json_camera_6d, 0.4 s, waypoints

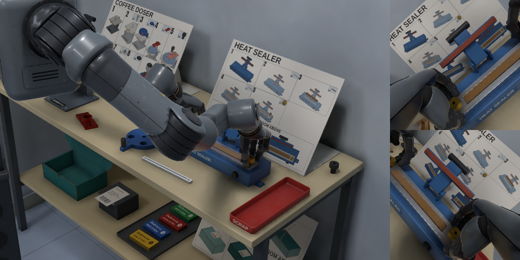R 156 80 1733, -3 87 49, 51 -41 76, 37, tips 17 20 124, 26 74 125, 6 73 125, -13 40 67. L -11 -4 1869, -1 86 50, -76 32 -57, 36, tips 17 -20 124, 26 -72 124, 6 -73 124, -13 -40 66. Base. Camera 1001, 2 -87 -50
{"right": {"position": [0.156, 0.080, 1.733], "rotation": [-0.858, -0.276, 0.433, 0.512, -0.406, 0.757], "gripper": 0.037, "thumb": [0.017, 0.020, 0.124], "index": [0.026, 0.074, 0.125], "middle": [0.006, 0.073, 0.125], "ring": [-0.013, 0.040, 0.067]}, "left": {"position": [-0.011, -0.004, 1.869], "rotation": [0.651, 0.388, -0.652, -0.759, 0.322, -0.566], "gripper": 0.036, "thumb": [0.017, -0.020, 0.124], "index": [0.026, -0.072, 0.124], "middle": [0.006, -0.073, 0.124], "ring": [-0.013, -0.040, 0.066]}, "base": [0.000, 0.000, 0.000]}

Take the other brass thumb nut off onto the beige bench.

{"right": {"position": [0.158, 0.079, 1.733], "rotation": [-0.181, -0.491, 0.852, 0.983, -0.075, 0.166], "gripper": 0.037, "thumb": [0.017, 0.020, 0.124], "index": [0.026, 0.074, 0.125], "middle": [0.006, 0.073, 0.125], "ring": [-0.013, 0.041, 0.066]}, "left": {"position": [-0.012, -0.004, 1.869], "rotation": [-0.132, 0.490, -0.861, -0.991, -0.077, 0.109], "gripper": 0.036, "thumb": [0.017, -0.020, 0.123], "index": [0.026, -0.072, 0.124], "middle": [0.006, -0.073, 0.124], "ring": [-0.013, -0.040, 0.066]}, "base": [0.000, 0.000, 0.000]}
